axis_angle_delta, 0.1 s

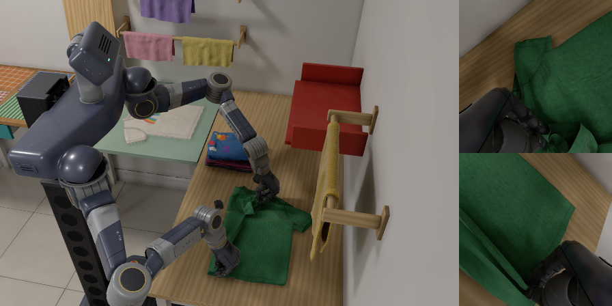R 421 -152 833, -37 0 -93, 93 -1 -37, 0, tips 13 40 125, 22 51 126, 5 52 125, -13 47 122, -28 49 109. L 517 149 838, -37 -3 -93, -92 -8 38, 0, tips 14 -39 124, 22 -49 125, 6 -49 125, -13 -47 122, -28 -49 109. Base. Camera 591 -945 1982, -13 75 -64, 99 17 0

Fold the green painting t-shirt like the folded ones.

right position: 0.4 -0.1 -0.1; rotation: -0.01 0.13 0.99 0.2; thumb: 0.6 3.5 -1.8; index: -0.3 -2.0 -1.0; middle: 0.0 -1.0 -0.5; ring: 0.0 0.0 0.0; little: 0.0 0.0 0.0
left position: 0.3 0.4 -0.2; rotation: 0.00 0.08 1.00 0.9; thumb: 0.5 -3.5 -1.8; index: -0.3 2.0 -1.0; middle: -0.1 0.9 -0.5; ring: 0.0 0.0 0.0; little: 0.0 0.0 0.0
